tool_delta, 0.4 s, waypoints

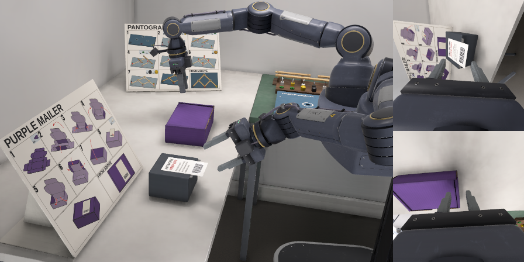R -25 554 1571, 20 98 -3, 16 0 99, 36. L 72 557 1046, -80 57 19, 56 82 -14, 62. Base. Camera 677, 2 42 91, 100 -4 0

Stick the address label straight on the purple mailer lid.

R500500500 L503504544499500499500 B500500500
